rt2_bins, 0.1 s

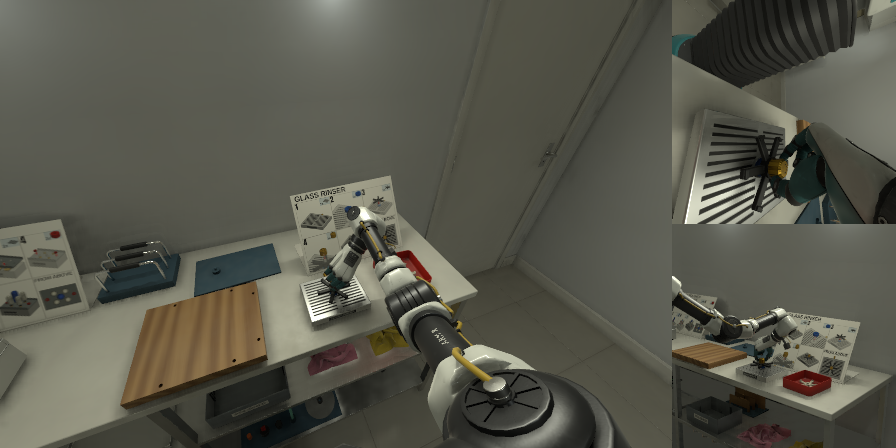R 503 -364 76, 40 29 -87, -58 81 0, 12, tips 15 28 124, 16 65 125, 6 44 73, -10 40 65, -21 39 59. Base. Head -36 36. Camera 63 -56 705, 66 -47 -59, -58 -81 0

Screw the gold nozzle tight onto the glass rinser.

0 128 128 128 128 128 124 255 128 129 128 128 127 127 128 128 127 128 128 127 128 128 126 128 128 128 128 128
